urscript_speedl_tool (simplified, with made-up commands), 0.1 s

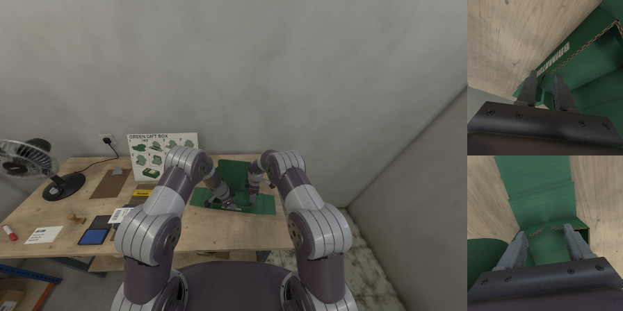R 106 743 472, 1 100 1, -17 1 -99, 65. L -7 741 414, 33 94 7, -34 5 94, 29. Base. Camera 818, 0 69 73, 100 0 0

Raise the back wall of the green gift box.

right: speedl(in_tool([0.000, 0.000, 0.000, 0.00, 0.00, 0.00]), a=5)
right: rq_move(79)
left: speedl(in_tool([0.038, 0.083, -0.061, -0.27, 0.15, -1.05]), a=5)
left: rq_move(164)
set_base([0.000, 0.000, 0.00])
